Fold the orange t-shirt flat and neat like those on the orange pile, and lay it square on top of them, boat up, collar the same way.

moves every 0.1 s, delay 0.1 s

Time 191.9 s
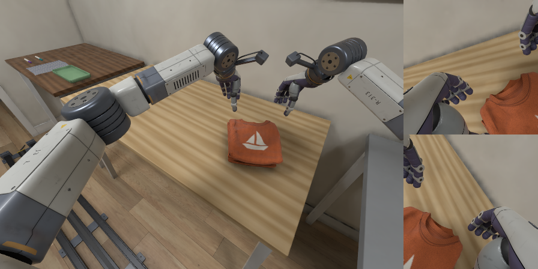C541 R568581379484599497500503600069t515505624i521589625m504589625r487589622l472590609e612561287 L527581385515599493473497404068t540482625i522399623m504401626r487406622l472409608e445551320

Lt506425453i504466477m501456478r496456478l490475483
Lt487449466m501478486r497468480l492479483
Li501493493m500490491r498485487
Lt492492494m500495494r499495494
Rt500499500i500501500m500501500r500501500 Lt494496498m500495495l499496496
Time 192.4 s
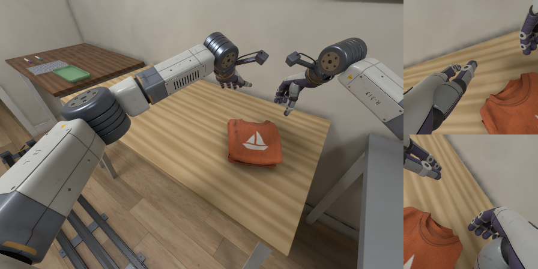C541 R568581379484599497500503600069t515505624i521589625m504589625r487589622l472590609e612561287 L527581385515599493473497404030t560399576i527357598m504351606r483357600l461380589e445551320

R502500498 L502501498501500500500l499497497
R505499496i500502500m500502500r500502500l500503499 L504501497502500500500
R508499494500501499500t500499500 L506503495503500501500
R510499492501501498500t500498500i500502500m500502500r500502500l500503499 L508504492504499501500
R512499490501501498500 L510505490505499500500
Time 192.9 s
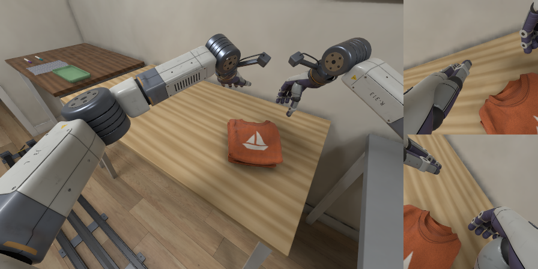C541 R571580377485599497500503600072t515504625i521590625m504590625r487591622l472592608e615561284 L529582383514599496473500404030t556396574i527357597m504346602r482356597l460377585e445552320

R514498488500501498500t500497500i500502500m500502500r500502500l500502499 L511506490506499500500
R516498486500501497500 L513507489507499501500
R517499485500501497500t500497500i500503500m500503500r501503500l500503499 L514508487507499501500
R517499485500501497500 L514510487508499501500
R516499485500501497500t500497500i499503500m501503500r500503500l499505498 L513510488508498501500e506500500
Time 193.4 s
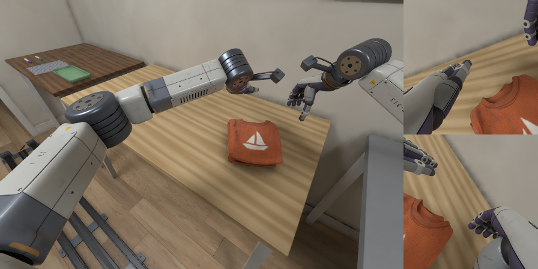C541 R579580370490599498503502600079t515500625i522594625m503593625r487594622l473593608e621560277 L535585377513599509476512404030t556396574i527357597m504346602r482355597l460377585e446555320

R515499486500501497500 L512511489507498501500
R515499486501501497500t500497500i500503500m500503500r500503500l500502499 L512510490508499501500
R514499486501501497500 L511512491508499501500
R514500486500501497500t500498500i500502500m500503500r500503500l500502499 L510512491508499501500
R512500487500501497500 L508512492508499501500
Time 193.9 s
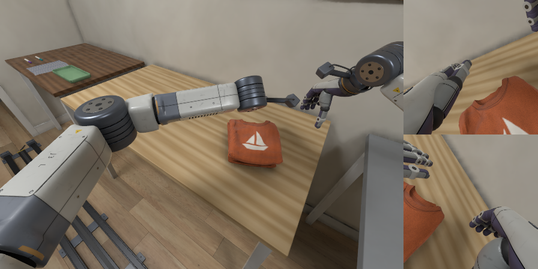C541 R587579362495600500505501600086t515496624i521598625m504597625r488598622l472596606e627560269 L542591373511597524478526406030t556396574i527357597m504346602r482355597l460377585e449557320

R511500487500501497500t500498500i500502500m500503500r500503500l500504498 L507512494508498501500
R511500488501501497500m500502500r500502500 L506513495507498501500
R510500488t500497500i500503500m500503500r500502500l500503498 L506514495507499501500
R509501487501500499500 L505514496506500501500
R508501486501500500500t501498500i500502500m500502500r500502500l499503498 L505514497505500500500
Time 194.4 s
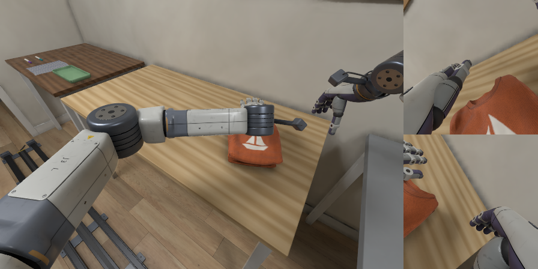C541 R593579356500600501506499600092t514493624i521600625m504600625r487601622l473599605e630560263 L545597370509593536480537409030t556396574i527357597m504346602r482355597l460377585e452561320

R507501486502500500500r500502500 L505515498504500499500
R506502486t500498500i500502500m500502500r500503500l499505498 L505515499504500499500e505506499
R505503486501500500500m500502500 L504516500504500499500
R504503486502500500500t500498499i500502499m500503500r500503500l499504498 L504516501504500499500
R503502486l500502499 L504516501503500499500
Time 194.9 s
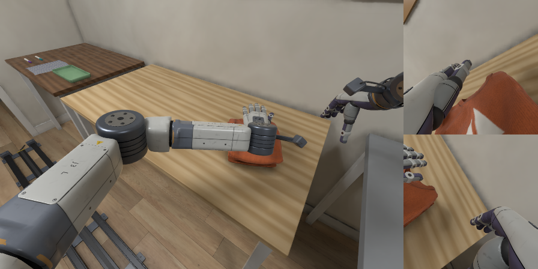C541 R597580349500600504506496600096t515490624i521602625m504603625r487604622l472602604e634559254 L548605370510589544480545413030t556396574i527357597m504346602r482355597l460377585e455564319

R502502487501500500500t500498500i500503499m500502500l500502499 L504514501503500499500
R501502489501500500500t500499500 L503513501503500499500
R501503491501500500500t500499500i500505499m500501500r500501500 L503511502503500499500
R500502493 L502509502
R500501495 L501507501502500500500
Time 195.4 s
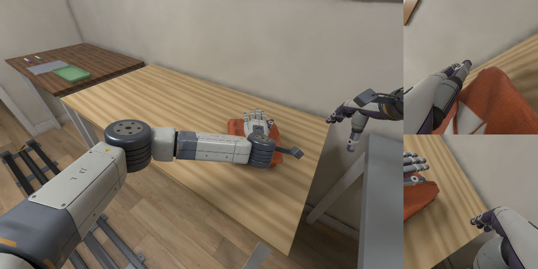C541 R598581342501600507506493600096t515488623i521605625m504606625r487607622l472604602e637559246 L550612371511586549481551416030t556396574i527357597m504346602r482355597l460377585e457571317

hold
L500501500
hold
hold
L500501500
L500503500
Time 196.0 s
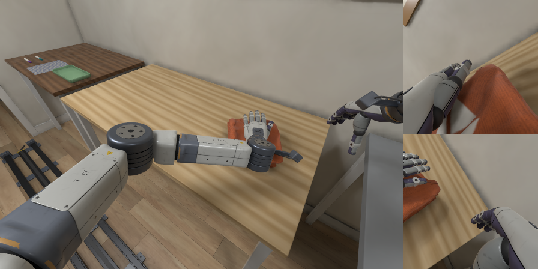C541 R598581341500600507506493600096t515488623i521606624m504606625r487607622l472604602e637558245 L550614371511586551481552417030t556396574i527357597m504346602r482355597l460377585e457571317

L500505500
L500505500
L500505500
L500506500
L500506500e501506498
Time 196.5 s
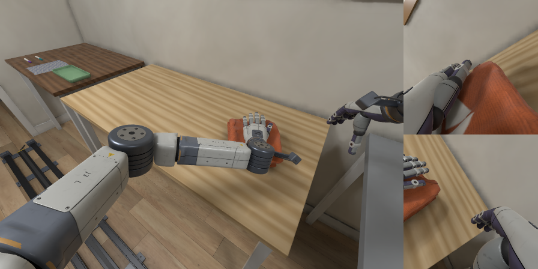C541 R598581341501600507506493600096t515488623i521606624m504606625r487607622l472604602e637558245 L550616371511586551481552417030t556396574i527357597m504346602r482355597l460377585e457573317

L500505500e500510497
L500505500e499511497
L500506500
L500505500
L500505500e500507498
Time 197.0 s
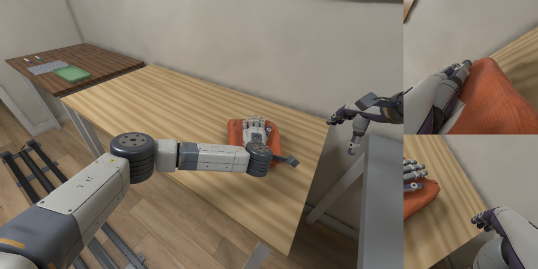C541 R598582341501600506506493600096t515488623i521606624m504606625r487607622l472604602e637558245 L550620371511586551481552417030t556396574i527357597m504346602r482355597l460377585e457578316

L500506500e500510497
L500506500e500511496
L500505500e500508497
L500505500e500506498
L500506500e500506498
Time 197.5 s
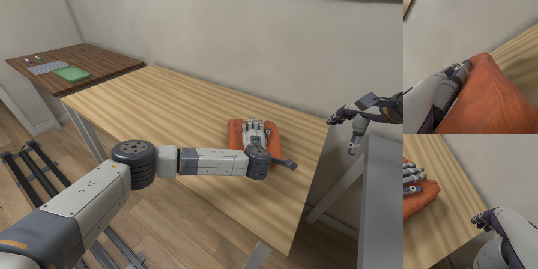C541 R598582341501600507506493600096t515488623i521606624m504606625r487607622l472604602e637559245 L550623371511586551481552417030t556396574i527357597m504346602r482355597l460377585e457582314

L500506500e500508497
L500504500e500507497
Le500504498
L500502500
hold
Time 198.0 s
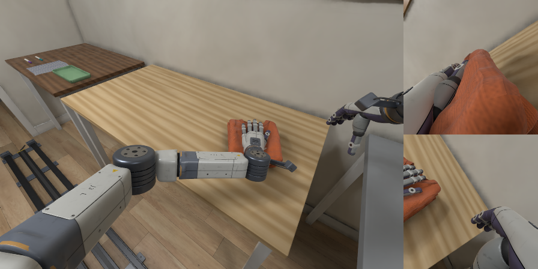C541 R598582341501600507506493600096t515488623i521606624m504606625r487607622l472604602e637559245 L550625371511586551481552417030t555396574i527357597m504346602r482355597l460377585e457585313

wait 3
L500502500
L500504500
L500505501
L500505501
Ll500500499
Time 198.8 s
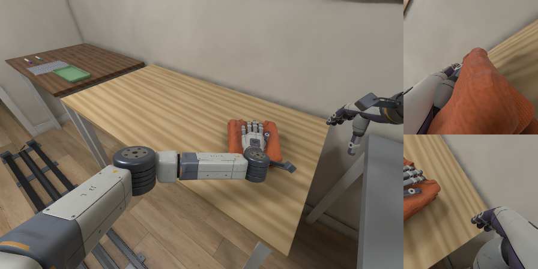C541 R598582341501600507506493600096t515488623i521606624m504606625r487607622l472604602e637559245 L550626371511586550481552417030t555396574i527356597m504346602r482355597l460377585e458586313

L500504500
L500505501
L500505501t501501500l500500499
L500505501l499500499
L500506500l499500498
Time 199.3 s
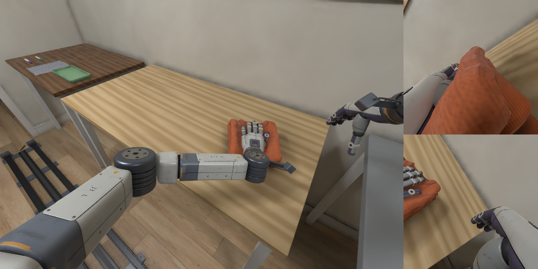C541 R598582341501600507506493600096t515488623i521606624m504606625r487607622l472604602e637559245 L550627371511586551481552417029t555396574i527356597m504346602r482355597l461379587e458586313

Ll499497493
L500504500l499495491
L499504501l499496492
L499505501l499498496
L500505501l500501502
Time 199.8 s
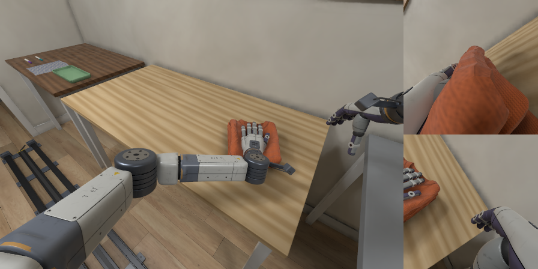C541 R598582341501600507506493600096t515488623i521606624m504606625r487607622l472604602e637559245 L550628371511586551481552417030t556396574i527356597m504346602r482355597l460375580e458587312

Lt501500501l501503505
Ll501502504
L499503501i500501499l500502504
Ll500501503
hold
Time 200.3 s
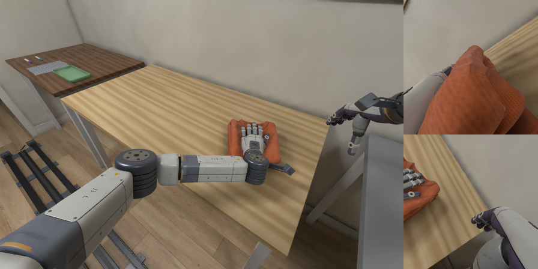C541 R598582341501600507506493600096t515488623i521606624m504606625r487607622l472604602e637559245 L550629371511585551481552417030t556396574i527357597m504346602r482355597l460377584e458587312

Li500499500
Ll500500501
Ll500500499
Lt499500500
Ll500500499
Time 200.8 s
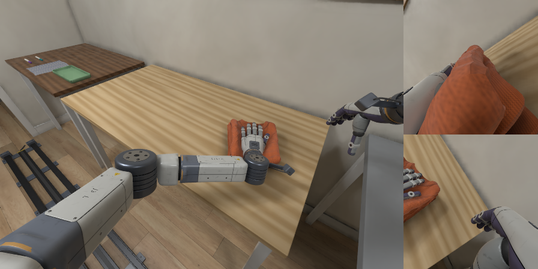C541 R598582341501600507506493600096t515488623i521606624m504606625r487607622l472604602e637559245 L550629371511585551481552417030t556396574i527356596m504346602r482355597l460378586e458587312

hold
Ll499499497
hold
Ll499498496
Ll499498495
Ll499497495
Ll499497493
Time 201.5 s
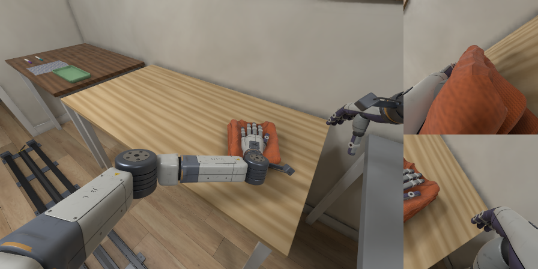C541 R598582341501600507506493600096t515488623i521606624m504606625r487607622l472604602e637559245 L550629371511585551481552417030t555396574i527356596m504346602r482355597l460377585e458587312

Ll500499496
Lt501500500l500501501
hold
L500500500l501501504
L500499500l501502504
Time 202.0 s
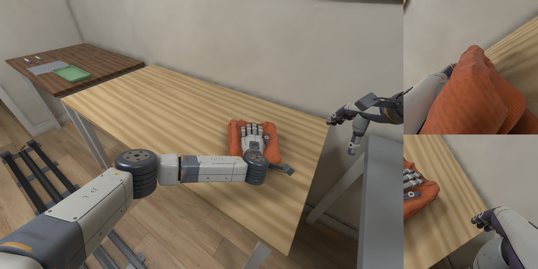C541 R598582341501600507506493600096t515488623i521606624m504606625r487607622l472604602e637559245 L550629371511586551481552417030t556396574i527356596m504346602r482355597l460376583e458587312

L499498501
L499496501l500501501
L500493500t499500501
L500491500
L500488500
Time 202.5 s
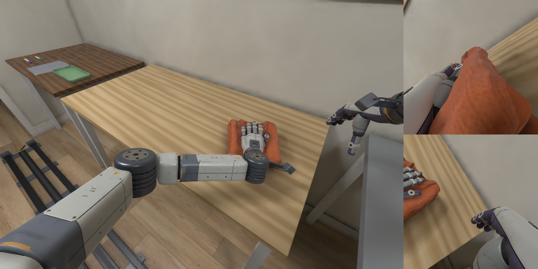C541 R598582341501600507506493600096t515488623i521606624m504606625r487607622l472604602e637559245 L550626371511586550481552417030t556396575i527356596m504346602r482355597l460378585e458586312

L500486500t501500500
L500486500
L500487500
L500487501
L500488501t498499500e499492503
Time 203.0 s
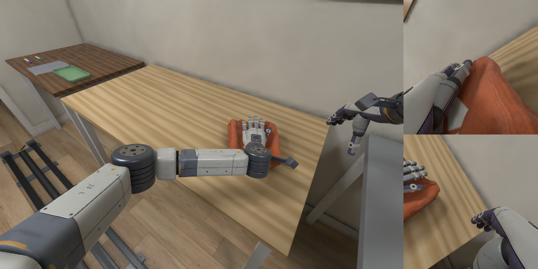C541 R598582341500600507506493600096t515488623i521606624m504606625r487607622l472604602e637559245 L550619371511586551481552417031t557397575i527356596m504346602r482355597l460378585e457583314

L500489500e499492503
L500489496499500500500e500493503
L499490492497499501500t500500499
L497490486497499501500t501500500
L495489480497499500500t501500500
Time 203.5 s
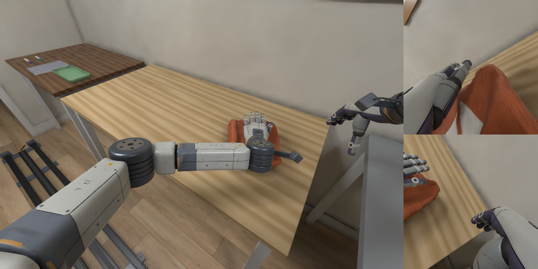C541 R598582341501600506506494600096t515488623i521606624m504606625r487607622l472604602e637559245 L550614369511587549481550416030t555396575i527356596m504346602r482355597l460378585e456580315

L493489473497499500500
L493490468497499501500t499500500e495498501
L493491465497499501500t498499500e497497501
L493492464497499501500t496499500e498498501
L493494464497499501500t495498500
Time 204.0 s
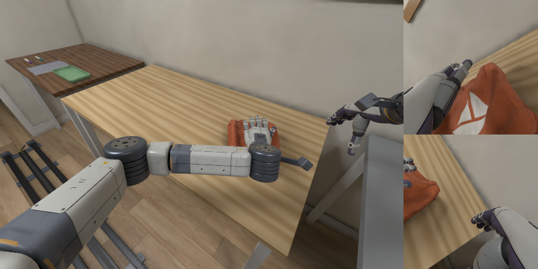C541 R598582341500600507506493600096t515488623i521606624m504606625r487607622l472604602e637559245 L546608352509589544482545412030t556396574i527356596m504346602r482355597l460378585e453580316

L494495465496499501500t499500500
L495497467496499501500t502501500
L496498470497499501500t503501500
L496501472498499501500e507503498
L497503474498499501500e507503498
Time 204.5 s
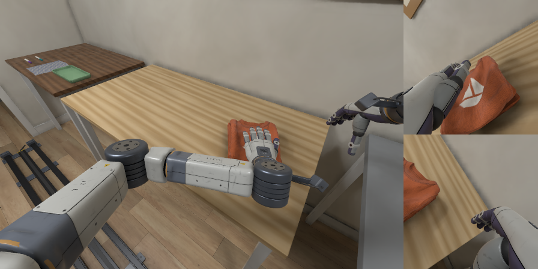C541 R598582341500600507506493600096t515488623i521606624m504606625r487607622l472604602e637559245 L543606334508592539484540410030t555396574i527356596m504346602r482355597l460378585e455582315

L498504475498498501500e508505497
L498506476498498501500e509508495
L498508476498499500500e508510494
L498510476498499500500e507509495
L498510478498499501500
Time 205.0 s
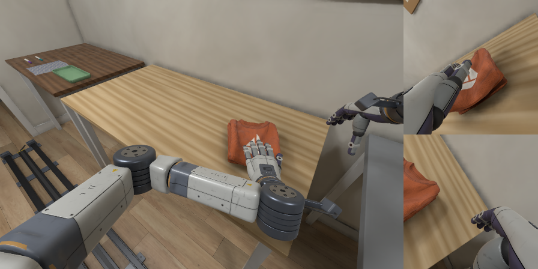C541 R598582341500600507506493600096t515488623i521606624m504606625r487607622l472604602e637559245 L541609321506593537486537408030t556396574i527356596m504346602r482355597l460378585e459586312

L499510480498499501500
L500510482498499500500e509493500
L500509486e508478507
L500507490499499501500e508478507
L500506492e507487503
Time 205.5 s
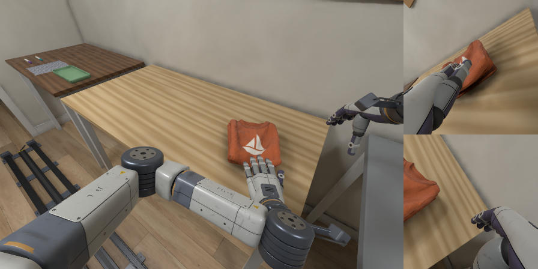C541 R598582341501600507506493600096t515488623i521606624m504606625r487607622l472604602e637559245 L541615311505594534487535407030t556396574i527356596m504346602r482355597l460378585e464582313

L500503496e503493502
hold
hold
hold
L500502498
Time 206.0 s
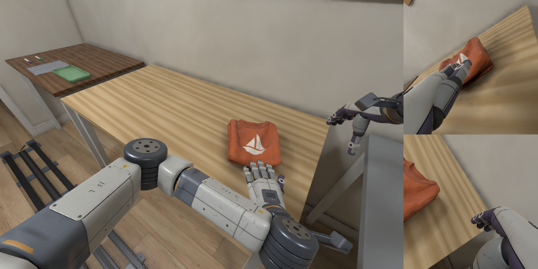C541 R598582341501600507506493600096t515488623i521606624m504606625r487607622l472604602e637559245 L541616310504594534487534407030t556396574i527356596m504346602r482355597l460378585e465580313

L500504497499500500500
L500507496
L500509496499500500500e498510497
L500511496498500500500e498514495
L499512496e497516495
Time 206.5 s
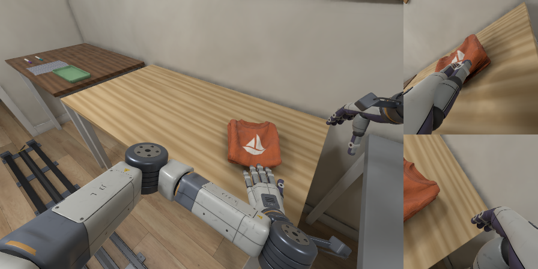C541 R598582341500600507506493600096t515488623i521606624m504606625r487607622l472604602e637559245 L541620307504595532487532406030t556396574i527356596m504346602r482355597l460378585e465584312

L500513498499500500500e496515495
L500514500e496515494
L500515501e494518493
L500516502e493521491
L501515503e493518492
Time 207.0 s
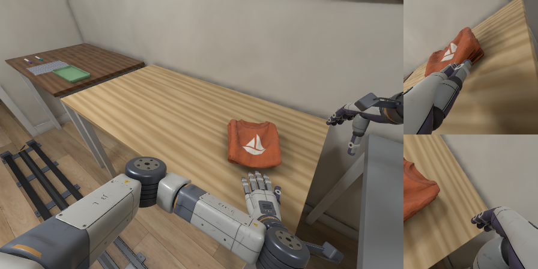C541 R598582341500600507506493600096t515488623i521606624m504606625r487607622l472604602e637559245 L541627307504595531487531406030t556396574i527356596m504346602r482355597l460378585e463591309

L501514504e494514494
L500510505e494511495
L501506506e495509496
L501503509e495507497
L501502511501500499500e494506498
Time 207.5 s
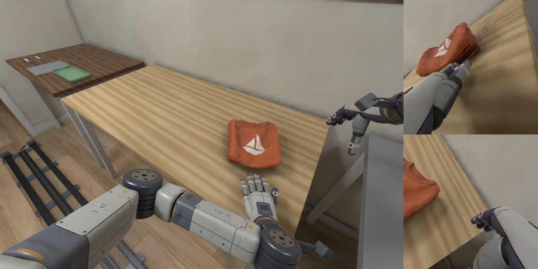C541 R598582341501600507506493600096t515488623i521606624m504606625r487607622l472604602e637558245 L541632310504595531487531406030t556396574i527356596m504346602r482355597l460378585e460598305

L502501512e495505498
L502501512e496505498
L501501510e496506497
L501500507e497506496
L500500504
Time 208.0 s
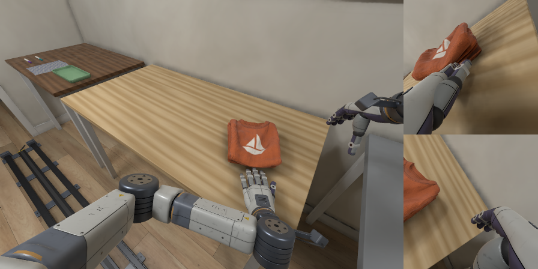C541 R598582341500600507506493600096t515488623i521606624m504606625r487607622l472604602e637559245 L542633316505595531487532406030t556396574i527356596m504346602r482355597l460378585e458601304

L500500501501500500500
hold
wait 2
L500500501
L500499502
L501498503
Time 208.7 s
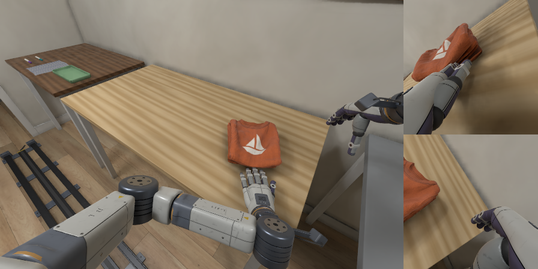C541 R598582341501600507506493600096t515488623i521606624m504606625r487607622l472604602e637559245 L542633317505595532487532406030t556396574i527356596m504346602r482355597l460378585e457602303

L501498503
L501498503
L501498504
L501498505
L500499504
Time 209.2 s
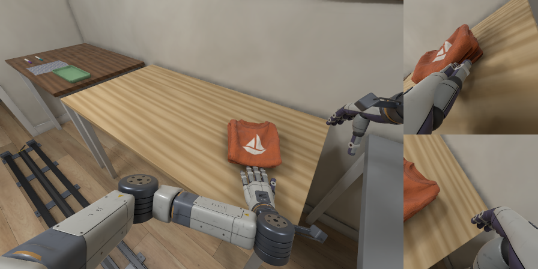C541 R598582341501600507506493600096t515488623i521606624m504606625r487607622l472604602e637559245 L543632318505595532487532406030t556396574i527356596m504346602r482355597l460378585e458602304

L500499504
L501499504
L501500505
L501500504
L500500505
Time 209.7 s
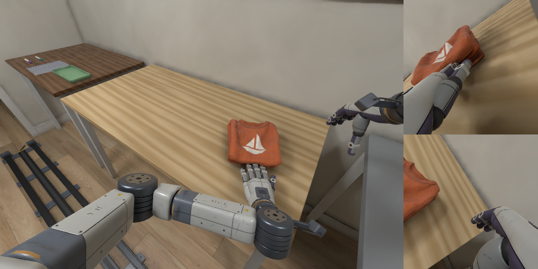C541 R598582341501600507506493600096t515488623i521606624m504606625r487607622l472604602e637559245 L543631321505595532488532406030t556396574i527356596m504346602r482355597l460378585e457601304

L500500505
L500500504
L501500503
hold
hold
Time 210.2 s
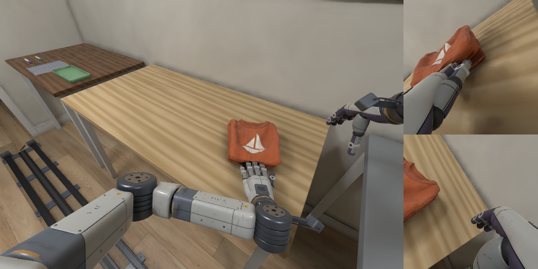C541 R598582341501600507506493600096t515488623i521606624m504606625r487607622l472604602e637559245 L543631323505595532488533406030t556396574i527356596m504346602r482355597l460378585e457601305

L500500500
hold
hold
Lm500501500
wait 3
Lm500499500
hold
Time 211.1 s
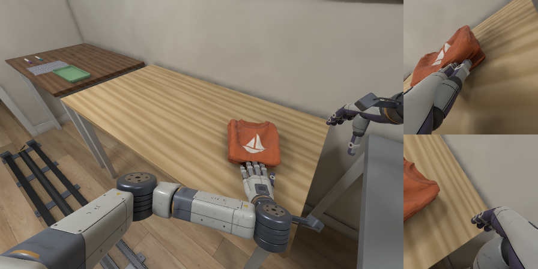C541 R598582341501600507506493600096t515488623i521606624m504606625r487607622l472604602e637559245 L543631323505595532488533406030t556396574i527356596m504347602r482355597l460378585e457601305

hold
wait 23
L500500501500500501500
L500500502
L501500503
L500500503
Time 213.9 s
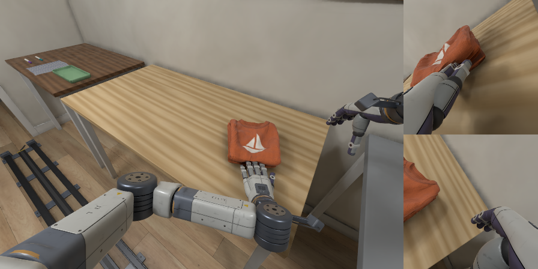C541 R598582341501600507506493600096t515488623i521606624m504606625r487607622l472604602e637559245 L543631323504595532487533406030t556396574i527356596m504347602r482355597l460378585e457600305

L500500503
L500500503
L501500503m500500499
L500500504
L500500503
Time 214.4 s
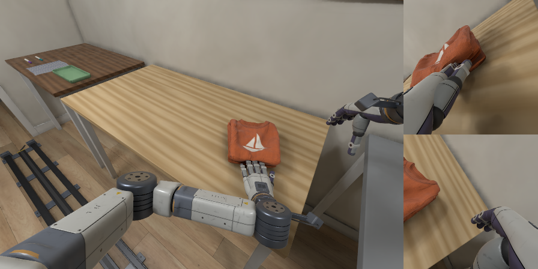C541 R598582341501600507506493600096t515488623i521606624m504606625r487607622l472604602e637559245 L543631325504595532487533406030t556396574i527356596m504347602r482355597l460378585e457600305

hold
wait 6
Lm500500501
hold
L500500499
L500501496
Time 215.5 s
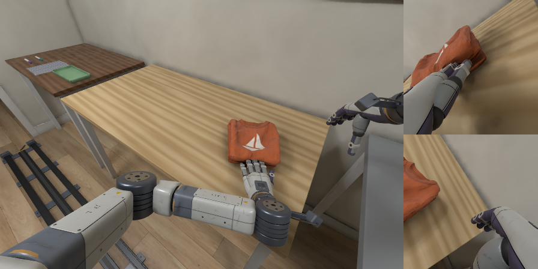C541 R598582341501600507506493600096t515488623i521606624m504606625r487607622l472604602e637559245 L543631326504595532487533406030t556396574i527356596m504346602r482355597l460378585e457600305

L500501493
L499501490
L499502488e502501499
L498502486
L498501486
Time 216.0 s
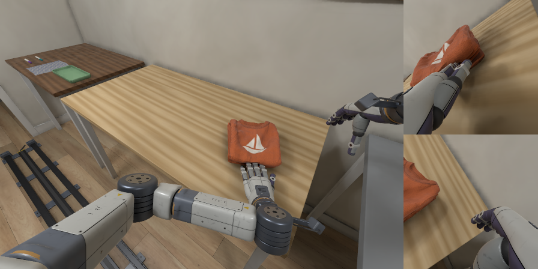C541 R598582341501600507506493600096t515488623i521606624m504606625r487607622l472604602e637559245 L543632321504595532487533406030t556396574i527356596m504347602r482355597l460378585e458601304

L498500486e500508494
L497500487e499511492
L497500487e499512492
L496499488499500500500e499509493
L496499487
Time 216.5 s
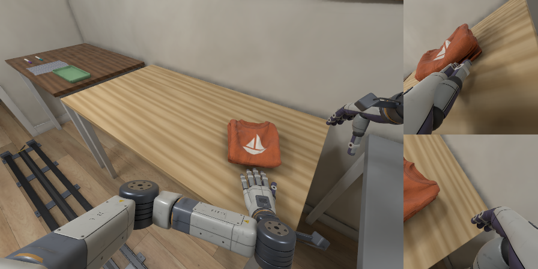C541 R598582341501600506506493600096t515488623i521606624m504606625r487607622l472604602e637558245 L541632313504595532487532406030t556396574i527356596m504347602r482355597l460378585e458606300

L495499488499500500500
L496499487
L496498487499500501500
L495497488498500501500
L495497490e499509493
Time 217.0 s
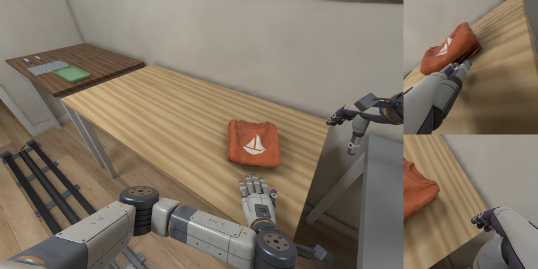C541 R598582341500600506506493600096t515488623i521606624m504606625r487607622l472604602e637559245 L539631306504595530487530406030t556396574i527356596m504347602r482355597l460378585e458608299

L496498492e499511491
L498499495e499507494
hold
hold
hold
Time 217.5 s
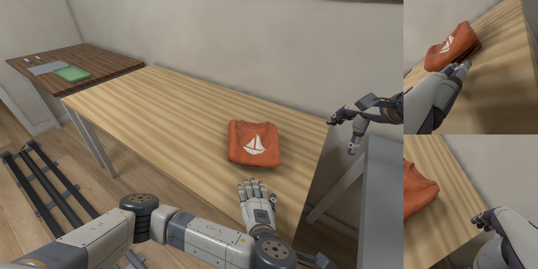C541 R598582341500600507506493600096t515488623i521606624m504606625r487607622l472604602e637559245 L538630303504596529487529405030t556396574i527356596m504347602r482355597l460378585e458611296

L500497500e501504497
L501492500e501508492
L501488500e503516483
L501485501e505520477
L502483503e508519476
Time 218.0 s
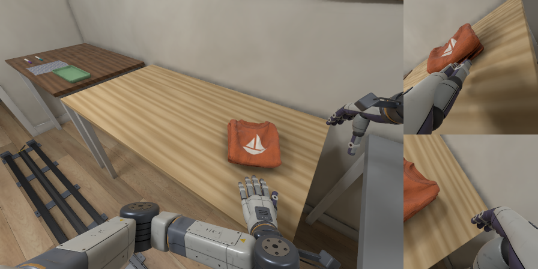C541 R598582341500600506506493600096t515488623i521606624m504606625r487607622l472604602e637558245 L538626303504596529487529405030t556396574i527356596m504347602r482355597l460378585e458615292

L502481504e510513479
L503482505e511508485
L504483507500500499500e510502493
L505485511501500499500e507494506
L505487516501501500500e502486518
